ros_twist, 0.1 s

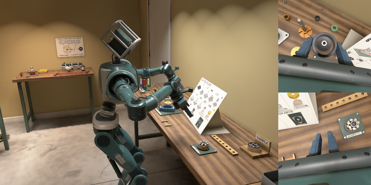R 433 -300 164, 55 4 -83, 8 -100 0, 17. L 515 252 171, 58 23 -78, 36 -93 -1, 60. Base. Camera 66 -1482 676, 6 95 -29, 100 -8 -3

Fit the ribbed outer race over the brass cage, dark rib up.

right_twist: {linear: {x: 0.000, y: 0.000, z: 0.000}, angular: {x: 0.00, y: 0.00, z: 0.00}}
right_gripper: {position: 0.017}
left_twist: {linear: {x: 0.018, y: -0.252, z: -0.001}, angular: {x: 0.02, y: 0.00, z: -0.53}}
left_gripper: {position: 0.054}
cmd_vel: {linear: {x: 0.000, y: 0.000}, angular: {z: 0.00}}
